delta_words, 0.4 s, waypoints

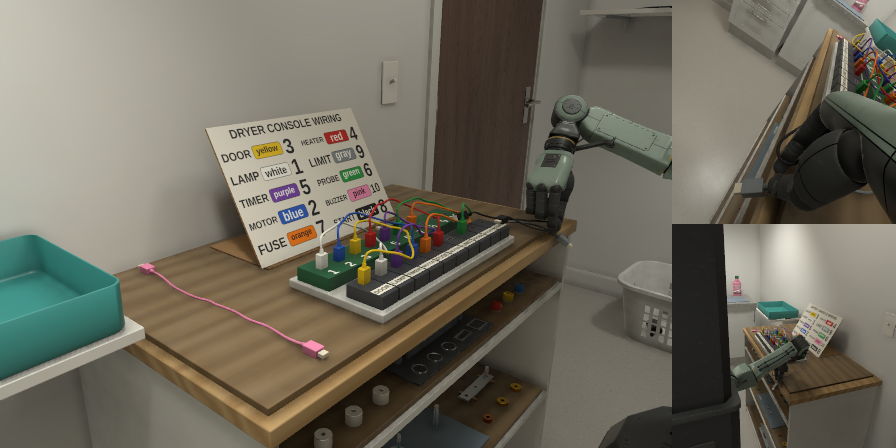R 480 391 1145, 7 100 -6, -66 1 -75, 0, tips 19 44 149, 22 68 150, 8 52 88, -13 48 80. Base. Camera 1267, 0 32 95, 100 0 0

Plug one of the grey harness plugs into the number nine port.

R right 5 down 3 near 5 tipaway 0 open 1t501500500i500498500m500500502r500500500 B500500500
